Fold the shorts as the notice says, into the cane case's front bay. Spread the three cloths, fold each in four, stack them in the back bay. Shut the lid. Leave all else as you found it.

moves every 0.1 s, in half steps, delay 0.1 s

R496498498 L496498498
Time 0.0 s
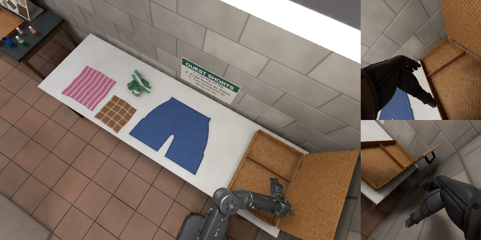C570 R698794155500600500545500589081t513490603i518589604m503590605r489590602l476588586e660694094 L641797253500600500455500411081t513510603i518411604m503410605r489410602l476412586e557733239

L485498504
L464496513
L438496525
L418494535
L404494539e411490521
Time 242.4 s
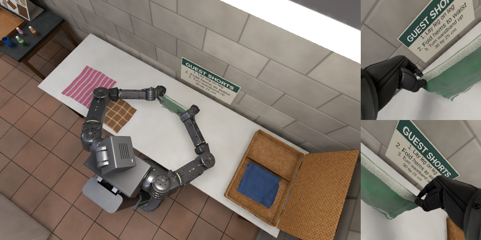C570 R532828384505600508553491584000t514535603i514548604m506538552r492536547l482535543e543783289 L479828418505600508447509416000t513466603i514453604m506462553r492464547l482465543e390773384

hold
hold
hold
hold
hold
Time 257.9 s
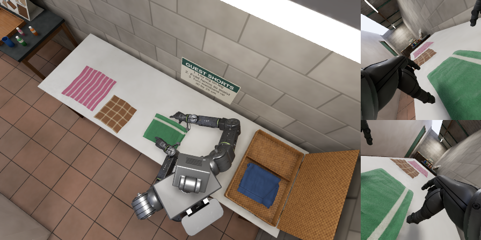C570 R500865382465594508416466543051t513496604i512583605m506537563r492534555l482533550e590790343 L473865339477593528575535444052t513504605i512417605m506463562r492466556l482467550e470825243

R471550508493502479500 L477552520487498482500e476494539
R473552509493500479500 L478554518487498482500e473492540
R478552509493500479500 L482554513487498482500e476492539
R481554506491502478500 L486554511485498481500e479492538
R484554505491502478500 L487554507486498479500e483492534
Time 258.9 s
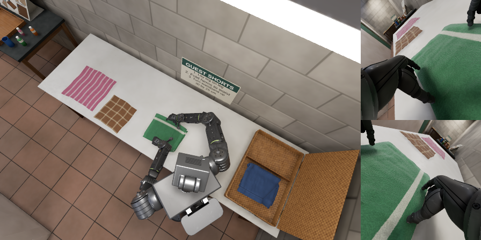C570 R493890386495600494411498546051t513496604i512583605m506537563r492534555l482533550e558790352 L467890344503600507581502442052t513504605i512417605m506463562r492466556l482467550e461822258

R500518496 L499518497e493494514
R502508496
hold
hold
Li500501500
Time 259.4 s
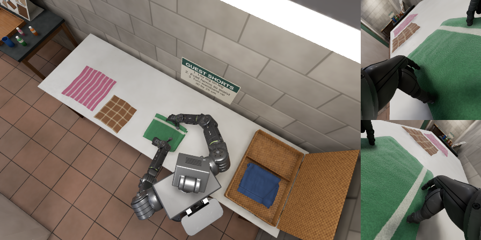C570 R493893386497600494411500546051t513496604i512583605m506537563r492534555l482533550e554793349 L467893344504600506581500442052t513504605i512416605m506463562r492466556l482467550e460821261

hold
Rt499499501 L499502497
R502504496t499502501i500498501 L499504497t499498500i500503500
Lt499493501i500508502r500500499e494496508
Rt500504500i501495501 Lt500486501i501515502m500500497r500500497l500500498
Rt500511501i501488501m500500498r500500498l500500499 L498502499t500483501i501517501l501500498
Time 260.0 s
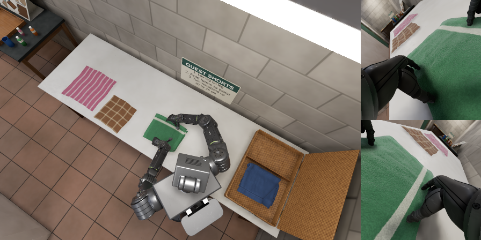C570 R493893386497600494411500547050t513497605i512583606m506537563r492534555l482533550e553793349 L467893344504600506581500442049t513502605i512419606m506463562r492466555l482467550e460821262

Rt500520501i501479501m500500497l500500498 Lt500487501
Rt500523500i501477500r500500497l501500498 Lt500493500i500506500m500500497r500500498l501499498
Rm500500497l501500498 Li500502500l500500499
Rt500511498i500490498m500500497r500500498l501500498 Lt500500499i500499500m500500499
Rt501512497i501489497r500500498 Lt500503499i500495499m500500503r500500502l500500501
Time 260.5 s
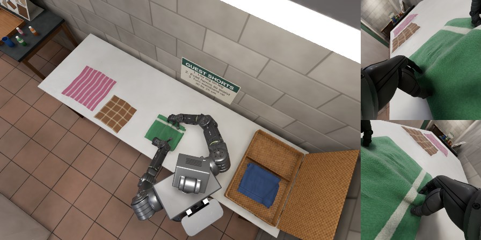C570 R493893386497600494412500547022t513515605i514562606m506537559r492533552l483533547e553793349 L467893344504600506581500442032t513492605i513431606m506463557r492466552l482467547e459820262

Rt500504499i500496499m499500500r500500499 Lt500506499i500493499m500500505r500501502
Rt499492501i499509501m500500503r500500502l500500501 Lt500506500i500492499r500501502l500500501
Rt499483501i499518501m500500505r500500504l500499502 Lt500506500i499493499r500500502l500500501
Rt499481500i499520500r500501503l500499502 Lt500505500l500500501
Rt500483499i500518499r500501503 Li499496500l500500502
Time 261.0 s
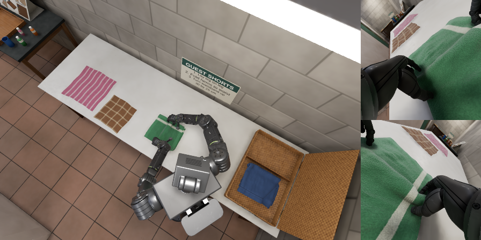C570 R493893386497600494411500547028t513512605i513567606m505537561r492533554l482533548e553793349 L467893344504600506581500442042t513497605i513423605m506463562r492467554l482467548e459820262

Rt500487498i500513498l500500501 Lt499503499
Rt500490499l500500501 Li500499500
Rl500500501 Lt500498500i501505500
Ri500502500l500500501 Lt500491501i501511501m500500498r500500499l500500498
Rt500502500i500496501 Lt500483500i501518500m500500497r500500497
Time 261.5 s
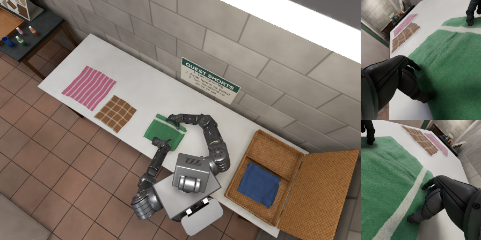C570 R493893386497600494411500547050t513497604i513582604m505537562r492534556l482532549e553794349 L467893344504600506581500442044t513499604i513422605m506463562r492466555l482467550e459820262

Rt500508501i500490502r500500499 Lt501478499i501521499l501500498
Rt501521501i501477501m500500498r499500498l500501499 Lm500500497l501500498
Rt501534498i502465497m500500497r499500497l501500498 Lt501488498i501511498r500500498
Rt502536495i503464493l501500498 Lt500494499i500506499m500500498
Rt502531491i503471490m500500497r500500498l501500498 Lt499500500i500499500m499500500r500500499
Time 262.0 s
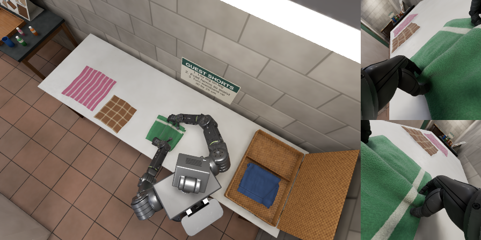C570 R493893386497600494411500547016t513518605i514557605m505537560r491534554l482533548e553793349 L467893344504600506581500442013t514479604i514443604m506463558r492467552l483467547e459820262

Rt501517494i502486495r500500498l501500498 Lt499509501i499490501m500500503r500500502l500500501
Rt500510497i501493498m500500497r500500498l500500498 Lt499515501i499485501m500500505r499499503l500500503
Rt500506499i501496500r500500498l500500498 Lt499515501i499485501
Rt499504500i500498501m500500497r500500498l500500498 Lt500513500i500488500r500500502
Rt499502500i500499500r500500498l500501499 Lt500510499i500491499r500500502
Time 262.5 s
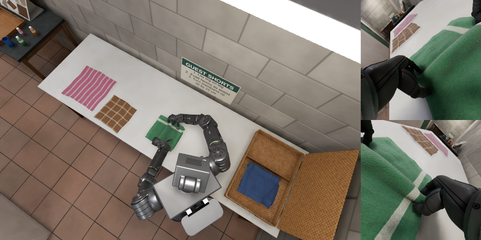C570 R493893386497600494411500547009t514523603i514552604m505537556r492534551l482533545e553794349 L467893344504600506581500442032t513491605i513430606m505463562r491466554l482467549e459820262

Ri499499500r500501498
Rt499502500m500500501r500501500 Lt499500500i500501500
Rt499498501i499503501m500500502r500500501l500500501 Lt500491501i500508501
Rt499491501i499511501m500500504r500498503 Lt501481499i501518499m500500498r500500498l500500498
Rt499486501i500516501m500500503r500499505l500499504 Lt502471496i502527496m500500497
